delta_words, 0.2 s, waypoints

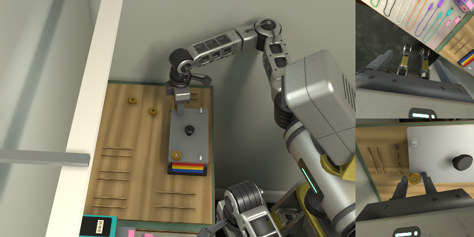R 50 1182 1052, 0 100 0, 17 0 -99, 38. L 164 1028 487, 0 100 0, -31 0 95, 110. Base. Camera 2103, 3 76 65, 100 -4 0

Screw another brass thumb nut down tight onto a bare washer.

R right 0 ccw 51 tipright 1 L away 1 B500500500
